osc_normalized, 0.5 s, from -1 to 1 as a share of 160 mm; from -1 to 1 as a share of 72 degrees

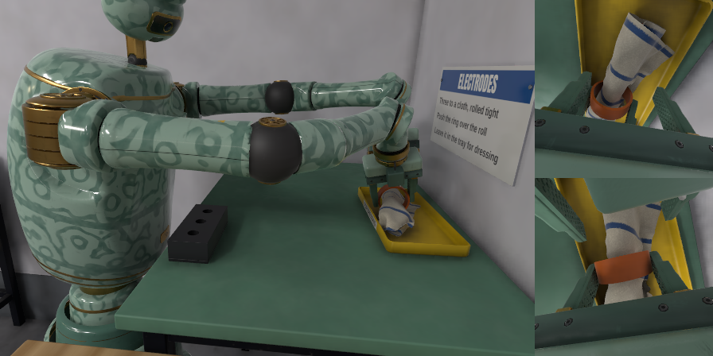R 690 13 910, 25 39 -89, 97 -8 24, 67. L 702 65 936, 10 -24 -97, 99 -5 11, 84. Base. Camera 446 -752 1184, -5 95 -30, 100 6 3

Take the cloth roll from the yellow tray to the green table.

[0.000, 0.000, 0.000, 0.000, 0.000, 0.000, 0.06, 0.044, -0.009, -0.224, 0.018, -0.035, -0.023, -0.52, 0.000, 0.000, 0.000]
